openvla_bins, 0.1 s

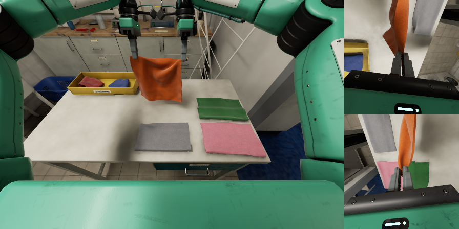R 49 -244 490, 1 85 53, -3 -53 85, 6. L -160 -255 499, 0 85 52, 0 52 -85, 4. Base. Head 0 52. Camera 1386, 0 -62 -79

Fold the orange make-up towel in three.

128 128 128 128 128 128 18 128 128 128 128 128 128 0 128 128 128 128 128
